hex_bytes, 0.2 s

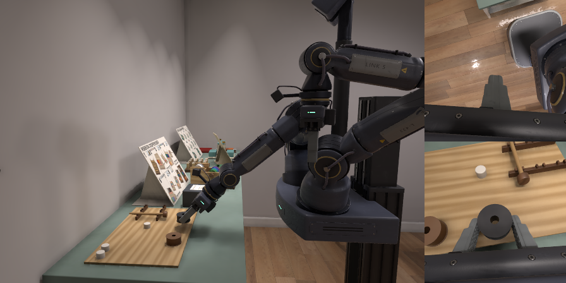R -97 395 968, -69 71 12, 17 0 98, 49. L 237 122 657, 0 100 0, 43 0 90, 0. Base. Camera 444, 0 13 99, 100 0 0

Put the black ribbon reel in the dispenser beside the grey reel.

97691F6B285C757786A55800800800800800800FEF800800800
